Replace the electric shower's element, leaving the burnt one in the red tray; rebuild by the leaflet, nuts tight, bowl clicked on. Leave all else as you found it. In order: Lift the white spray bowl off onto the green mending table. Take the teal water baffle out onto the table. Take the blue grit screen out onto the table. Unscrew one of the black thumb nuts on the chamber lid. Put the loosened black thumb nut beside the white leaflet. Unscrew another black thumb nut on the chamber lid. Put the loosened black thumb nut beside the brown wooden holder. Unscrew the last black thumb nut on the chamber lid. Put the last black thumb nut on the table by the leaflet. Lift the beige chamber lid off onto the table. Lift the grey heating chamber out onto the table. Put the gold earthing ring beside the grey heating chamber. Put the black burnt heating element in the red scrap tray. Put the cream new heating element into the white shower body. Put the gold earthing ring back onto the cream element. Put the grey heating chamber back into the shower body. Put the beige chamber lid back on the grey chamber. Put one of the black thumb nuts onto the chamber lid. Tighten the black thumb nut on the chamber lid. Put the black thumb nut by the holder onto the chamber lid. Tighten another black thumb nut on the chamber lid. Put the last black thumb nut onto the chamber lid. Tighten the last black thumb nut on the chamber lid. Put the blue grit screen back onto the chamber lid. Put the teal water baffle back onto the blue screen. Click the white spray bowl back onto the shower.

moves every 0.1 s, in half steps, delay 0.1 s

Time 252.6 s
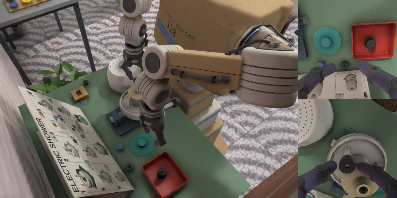C553 R489666397500600500592500461030t500476646i500523646e460572436 L504659332499600500556500417033t500525646i500475646e551568314

R501498504500386500500
R502498502498386500500
R502498502498384502500e512482501
R500496504500384502500
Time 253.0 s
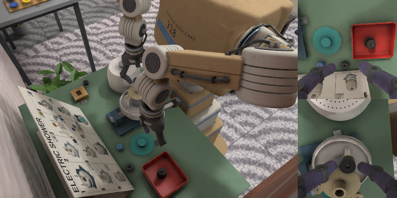C553 R489666397500600500590500543030t500476646i500523646e462569437 L504659332499600500556500417033t500525646i500475646e551568314

R500496504500388500500
R500498502500388500500e512486501
R502498502500386500500
R502498502500384500500
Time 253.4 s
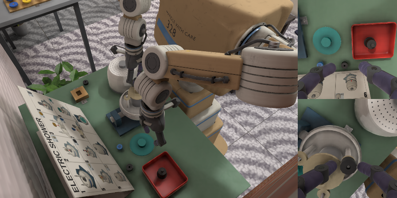C553 R489666397500600500517500599030t500476646i500523646e466564437 L504659332499600500556500417033t500525646i500475646e551568314

R502498502498386500500
R500496504498388502500e516484504
R501496504500386502500
R502498502500386500500
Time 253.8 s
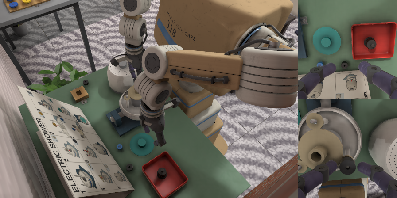C553 R489665397500600500438500578029t500477646i500523646e469561437 L504659333499600500556500417033t500525646i500475646e551568314

R500498502500386500500e516488500
R500498502500386500500
R502496502500386500500
R502496502500384500500
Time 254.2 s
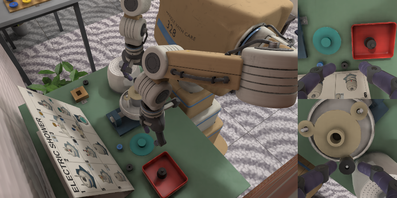C553 R489666397500600500401500515030t500477646i500523646e472559437 L504659332499600500556500417033t500525646i500475646e551568314

R502498502500386500500e518488500
R500502504500388500500
R500504504500392500500
R500502502500430500500
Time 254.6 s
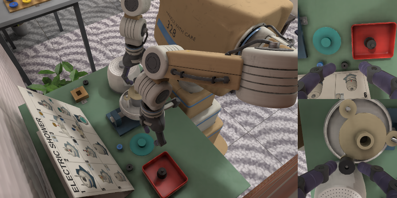C553 R489666397500600500423500437030t500477646i500523646e476556437 L504659332499600500556500417033t500525646i500475646e551568314

hold
R502498502
hold
Rt500505500i500495500
hold
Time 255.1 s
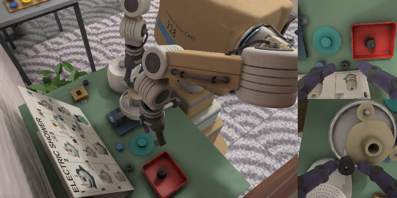C553 R489666397500600500437500422030t500477646i500523646e477556437 L504659332499600500556500417033t500525646i500475646e551568314

Rt500505500
Rt500500499i500495500
Rt500503499i500497499
Rt500508497i500490496
Rt500513495i500484493
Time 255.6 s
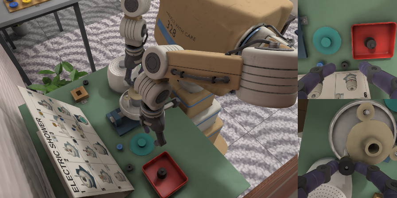C553 R489666397500600500437500422020t500480646i500517646e477556437 L504659332499600500556500417033t500525646i500475646e551568314

Rt500515495i500482493
Rt500514495
hold
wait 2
R500498502498508500500
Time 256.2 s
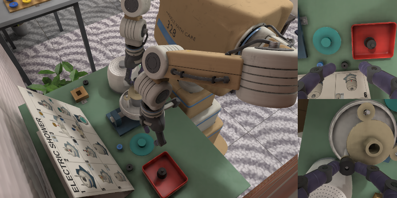C553 R489666397500600500437500422018t500482646i500517646e477556437 L504659332499600500556500417033t500525646i500475646e551568314

R500498502498546500500
R500498502500588500500e486508498
R500498502500610498500
R500498502500616500500
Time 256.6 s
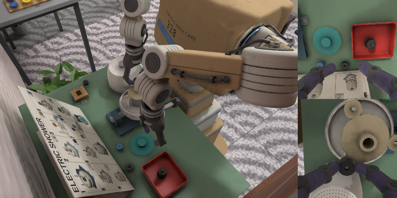C553 R489666397500600500410500456018t500482646i500516646e474558437 L504659332499600500556500417033t500525646i500475646e551568314

R500498502500614500500e484512500
R502498502500614500500
R502498502500614500500
R502498502500616500500
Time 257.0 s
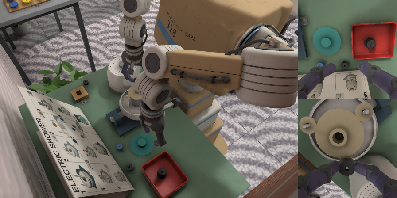C553 R489667397500600500404500528018t500482646i500517646e472559437 L504659333499600500556500417033t500525646i500475646e551568314

R502498502500614500500
R502498502500614500500e486512498
R502498502500616500500
R502498502500616500500
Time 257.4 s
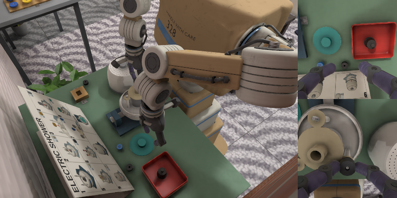C553 R489666397500600500458500591018t500482646i500517646e468563437 L504659332499600500556500417033t500525646i500475646e551568314

R502498502500614500500
R500498502500614500500e488514499
R500498500500614500500
R502498500500614500500
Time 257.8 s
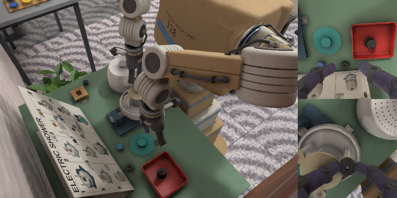C553 R489667397500600500551500586018t500483646i500517646e464567437 L504659333499600500556500417033t500525646i500475646e551568314

R502498502500614500500
R500498502500614500500t500511496i500481492e492514497
R500498500500614500500
R502498500500614500500
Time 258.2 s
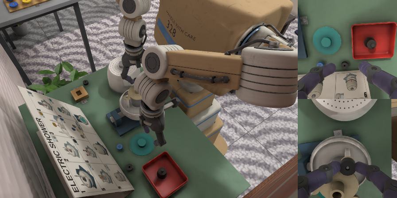C553 R489667397501600500595500530018t500483646i500517646e462569437 L504659333499600500556500417033t500525646i500475646e551568314

R500498500500612500500
R500498500500614500500
R500498502500614500500e492514497
R500498502500604500500
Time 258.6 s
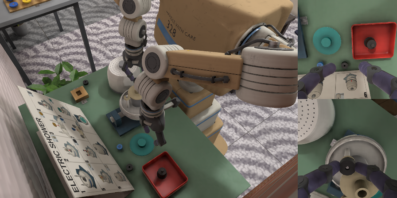C553 R489667397500600500579500439018t500482646i500517646e459574436 L504659333499600500556500417033t500525646i500475646e551568314

R500498502500566500500
R500498502500524500500
hold
hold
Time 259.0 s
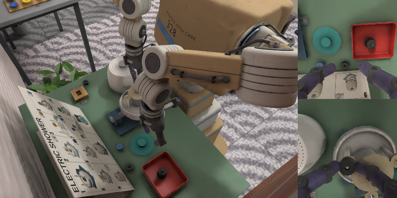C553 R489667397500600500549500413018t500482646i500517646e458575436 L504659332499600500556500417033t500525646i500475646e551568314

Rt500509497i500486495
Rt500503499i500495498
Rt500499500i500501500
Rt500497500i500503500
Rt500496500i500504500
hold
R502498502
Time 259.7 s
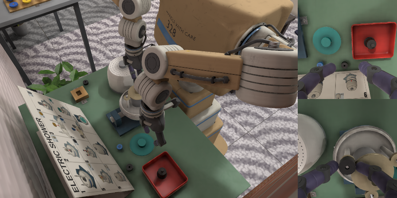C553 R489667397500600500549500413026t500478646i500520646e458575436 L504659332499600500556500417033t500525646i500475646e551568314

hold
Ri500501500
hold
R502496502500492500500i500501500
R502494502500454502500
R501492504498412502500t500499500
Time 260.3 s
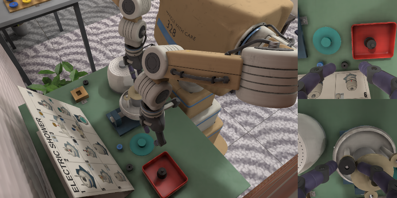C553 R489667397500600500551500414029t500477646i500522646e458575436 L504659332499600500556500417033t500525646i500475646e551568314

R501492504500392500500e509480507
R500494502500386500500e511480505
R500496502500384500500
R500498504500386500500
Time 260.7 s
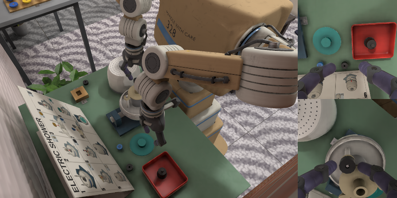C553 R489666397500600500598500480030t500476646i500523646e461570437 L504659332499600500556500417033t500525646i500475646e551568314

R500498502500384500500e512484501
R502498502500388502500
R502496502498388502500
R501498504500384500500
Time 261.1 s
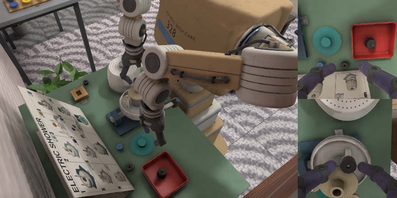C553 R489666397500600500586500552030t500476646i500523646e463567437 L504659332499600500556500417033t500525646i500475646e551568314

R500498502500386500500e512484501
R500498502500386500500
R502496502500386500500
R501498504500386500500
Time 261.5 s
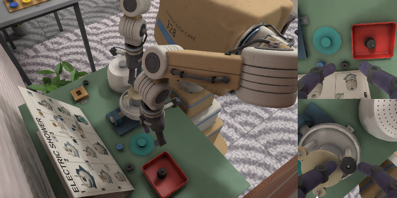C553 R489666396500600500517500599030t500476646i500523646e466564437 L504659332499600500556500417033t500525646i500475646e551568314

R500498504498386500500e516484502
R502498502498386500500
R502496502500386500500
R500496502500386500500
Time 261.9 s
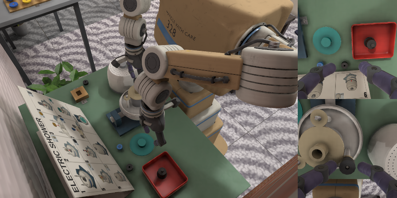C553 R489666397500600500437500578030t500476646i500523646e469561437 L504659332499600500556500417033t500525646i500475646e551568314

R500496502500384500500
R502498502498386500500
R500498504498386500500e520486501
R500498504500388500500
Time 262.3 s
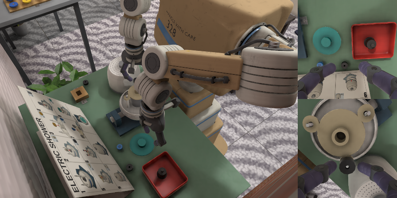C553 R489665397500600500400500494030t500476646i500523646e474557438 L504659332499600500556500417033t500525646i500475646e551568314

R502500502500386502500
R502504502500394500500
R500502502500434500500
R500500502500474500500
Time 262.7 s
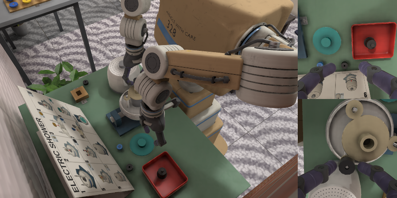C553 R489666397500600500429500430030t500476646i500523646e477556437 L504659332499600500556500417033t500525646i500475646e551568314

hold
hold
Rt500505500i500495500
hold
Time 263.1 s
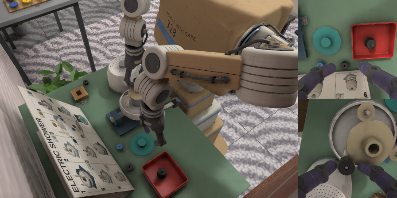C553 R489666397500600500438500422028t500477646i500522646e477556437 L504659332499600500556500417033t500525646i500475646e551568314

Rt500505500
Rt500501500i500495500
Ri500498500
Rt500511496i500486495
Rt500521491i500473487
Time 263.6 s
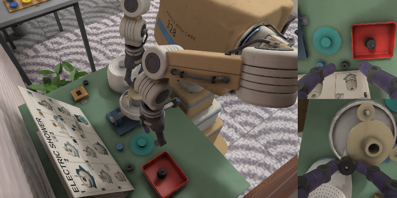C553 R489666396500600500437500422022t500480646i500518647e477556437 L504659332499600500556500417033t500525646i500475646e551568314

Rt500528486i500464479
hold
hold
hold
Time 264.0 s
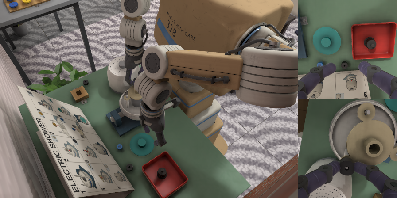C553 R489667397500600500437500422017t500483645i500516646e477556437 L504659332499600500556500417033t500525646i500475646e551568314

hold
R500496502498508500500
R500496502498548500500
R500496502500590500500
R500496502500610500500e486510500
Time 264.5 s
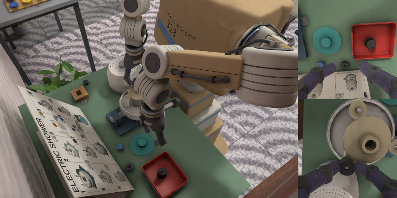C553 R489667397500600500421500439017t500483645i500516646e476557437 L504659333499600500556500417033t500525646i500475646e551568314

R500496502500614500500
R500496502500614500500
R502496502500616500500
R502496502498614500500e484512500
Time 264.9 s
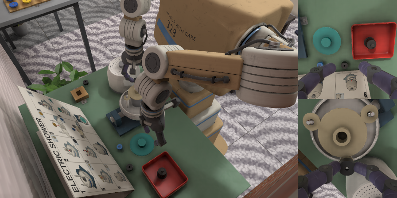C553 R489667397500600500404500528017t500483645i500516646e471560437 L504659332499600500556500417033t500525646i500475646e551568314

R502498502498616500500
R502496502500614500500
R502496502500612500500
R502498500500614500500e484514500
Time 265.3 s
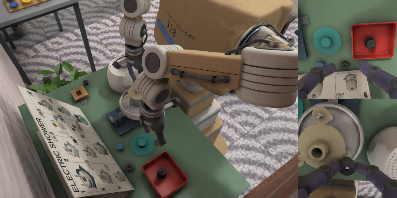C553 R489667397500600500450500586017t500483645i500516646e468562437 L504659333499600500556500417033t500525646i500475646e551568314

R502496500500614500500
R500496500500614500500
R500498500498614500500e486514500
R500496502498614500500
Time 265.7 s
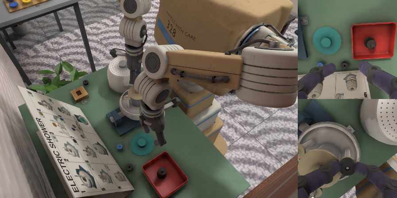C553 R489667397500600500541500591017t500484645i500517646e465566437 L504659333499600500556500417033t500525646i500475646e551568314

R502496502500614500500
R502498500500616500500t500524488i500463479
R500496500500614500500e488514499
R500496500500614500500
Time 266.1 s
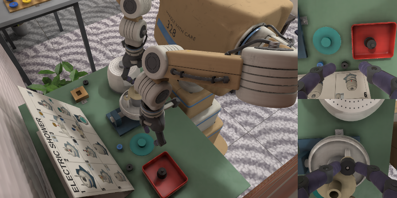C553 R489667397500600500592500539017t500483645i500517646e462569436 L504659333499600500556500417033t500525646i500475646e551568314

R500498500500614500500
R500498500498614500500e490514501
R500496500498614500500
R500496500500616500500
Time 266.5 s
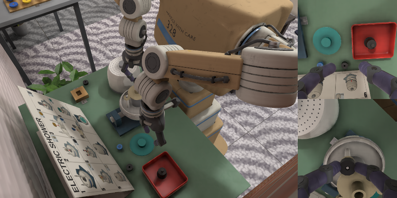C553 R489667397500600500590500457017t500483645i500517646e460572436 L504659333499600500556500417033t500525646i500475646e551568314

R500498500500606500500
R500498500500570500500
hold
R502496502
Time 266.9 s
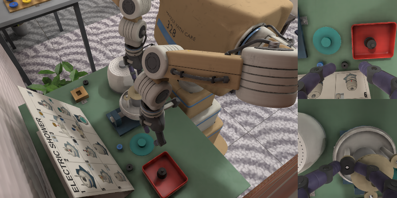C553 R489667397500600500549500413016t500483645i500516646e458575436 L504659333499600500556500417033t500525646i500475646e551568314

hold
Rt500519492i500471486
Rt500507498i500490497
Rt500499500i500501500
Rt500497500i500503500
Rt500496499i500504499
